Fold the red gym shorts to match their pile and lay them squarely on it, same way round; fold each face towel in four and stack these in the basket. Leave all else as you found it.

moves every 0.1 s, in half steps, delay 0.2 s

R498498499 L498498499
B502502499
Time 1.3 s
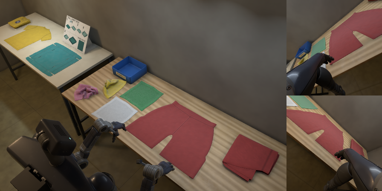C544 R512833430500600500560500580096t515488623i521606624m504606625r487607622l472604602e482835355 L443838507500600500440500420096t515512623i521394624m504394625r487393622l472396602e381845462

B506507496
B511513493
L496502505 B517520489
B523526486
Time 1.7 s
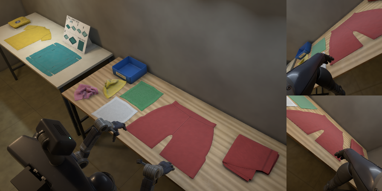C544 R512833432499600501561500579096t515488623i521606624m504606625r487607622l472604602e481835358 L444838509500600500439500421096t515512623i521394624m504394625r487393622l472396602e381845466

B528531483
B532536480
B536540478
B540543476
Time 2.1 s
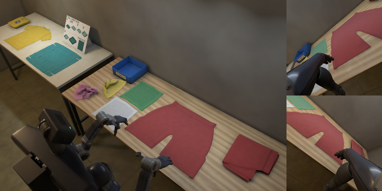C544 R510833444500600500565500576096t515488623i521606624m504606625r487607622l472604602e476835371 L446838525500600500435500424096t515512623i521394624m504394625r487393622l472396602e382845484

B543546474
R497500501 B544549472
B545550472
B546550472
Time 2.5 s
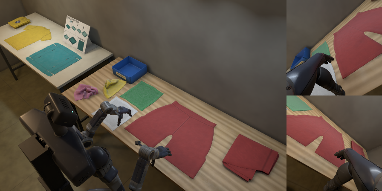C544 R509833461500600500571500570096t515488623i521606624m504606625r487607622l472604602e469835391 L452839547500600500429500430096t515512623i521394624m504394625r487393622l472396602e384845512

B546550472
B544549473
B542546474
B540543475
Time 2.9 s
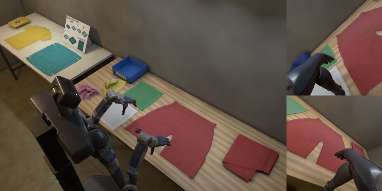C544 R509833481500600500577500564096t515488623i521606624m504606625r487607622l472604602e463835414 L460839571500600500423500436096t515512623i521394624m504394625r487393622l472396602e390845541

B537540477
B532537480
B528532483
B523526486
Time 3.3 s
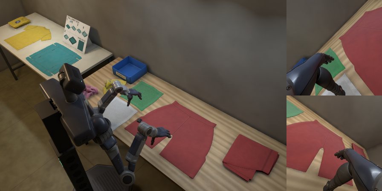C544 R511833496500600500581500558096t515488623i521606624m504606625r487607622l472604602e460835433 L468839590500600500419500442096t515512623i521394624m504394625r487393622l472396602e396845565

B518520489
B512514492
B507507495
hold
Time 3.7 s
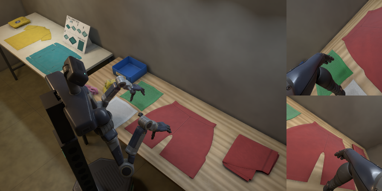C544 R512833504500600500583500555096t515488623i521606624m504606625r487607622l472604602e459835443 L473839599500600500417500445096t515512623i521394624m504394625r487393622l472396602e400845577

hold
hold
hold
hold
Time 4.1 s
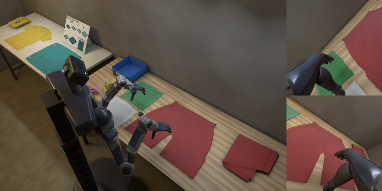C544 R512833504500600500584500555096t515488623i521606624m504606625r487607622l472604602e459835443 L473838599500600500416500445096t515512623i521394624m504394625r487393622l472396602e400845578

hold
hold
hold
hold
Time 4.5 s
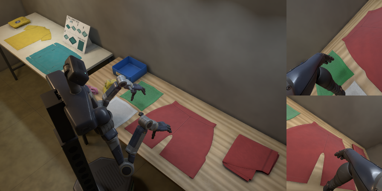C544 R512833504500600500584500555096t515488623i521606624m504606625r487607622l472604602e459835443 L473838599500600500416500445096t515512623i521394624m504394625r487393622l472396602e400845578

B500503495
B500510484
B499518471
B499525460
B499531450
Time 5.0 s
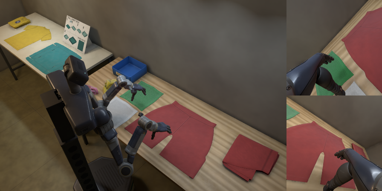C544 R511833502499600501585500552096t515488623i521606624m504606625r487607622l472604602e453835443 L475838598499600500415500448096t515512623i521394624m504394625r487393622l472396602e401845580

B500536442
B500541435
B500544429
B501545426
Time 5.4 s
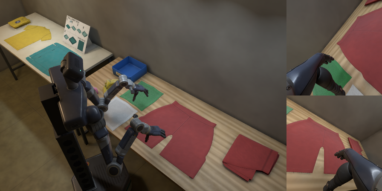C544 R499833494500600500593500538096t515488623i521606624m504606625r487607622l472604602e432835446 L479838595500600500407500462096t515512623i521394624m504394625r487393622l472396602e404845590

B501546425
B500546426
B500544429
B501540434
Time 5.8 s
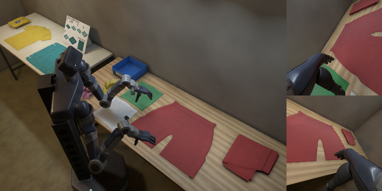C544 R482833485500600500599500515096t515488623i521606624m504606625r487607622l472604602e405835454 L486838588500600500401500485096t515512623i521394624m504394625r487393622l472396602e411845601

B500536441
B500531449
B500525459
B499519470
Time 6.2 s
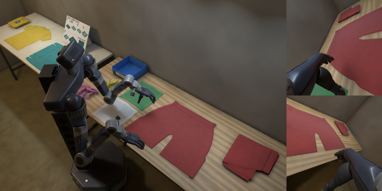C544 R466833482500600500600500495096t515488623i521606624m504606625r487607622l472604602e385835465 L490839582500600500400500505096t515512623i521394624m504394625r487393622l472396602e419845608

B499511482
hold
hold
hold
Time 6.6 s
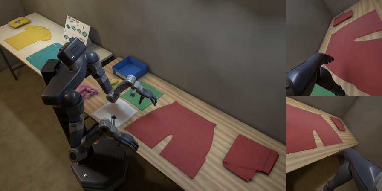C544 R459833482500600500599500487096t515488623i521606624m504606625r487607622l472604602e379835470 L491838579500600500401500513096t515512623i521394624m504394625r487393622l472396602e422845610

hold
hold
R498498505t500501500i500499500m500499500r500499500 L499498506t500499500i500501500m500501500r500501500
R498498514500504500500t500509501i500491501m500491500r500491500l500493504 L510500511500502500500t500491501i500509501m500509500r500509500l500507504
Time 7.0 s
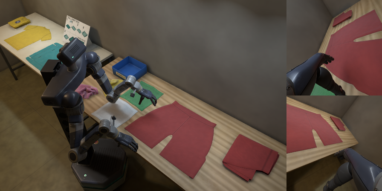C544 R459833481500600501599500488096t515488623i521606624m504606625r487607622l472604602e379835469 L491838578500600500401500512096t515512623i521394624m504394625r487393622l472396602e422845610

R497498527500506500500t500511501i500487501m500488500r500488500l500491505 L524500515500504500500t500489501i500513501m500512500r500512500l500509505
R497500536500508500500t500515501i500486501m500488500r500488500l501491504 L530500520500506500500t500485501i500514501m500512500r500512500l501509504
R497500540500510500500t500513500i500488500m500488500r500488500l501490504 L533500524500508500500t500487500i500512500m500512500r500512500l501510504
R497500545498510499500t500513500i500489500m500488500r500488500l500492503 L536500527498508499500t500487500i500511500m500512500r500512500l500508503
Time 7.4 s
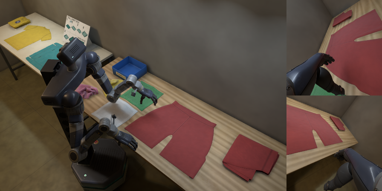C544 R459833485500600501599500484083t515497624i521595625m504597625r488597622l472597606e381836470 L495838581500600500401500514083t515503624i521405625m504403625r487403622l472403606e424844611

R497502547498510499500t500506500i500496500m500490500r500490500l500490502 L540500529498508499500t500497500i500501500m500501500r500507500l500506502
R497502551500512500500t500505500i500496500m500495500r500495500l500494500 L542502528501510498500t500486500i500506500m500504500r500506500l500507500
R496502553500512500500i500499500m500500499r500498500e533498504 L546502529501510498500t500499500i500500499m500501500
R496504557500514500500t500509500i500495500m500499500r500499500e540498505 L545506531500510500500t500489499i500507499m500505499
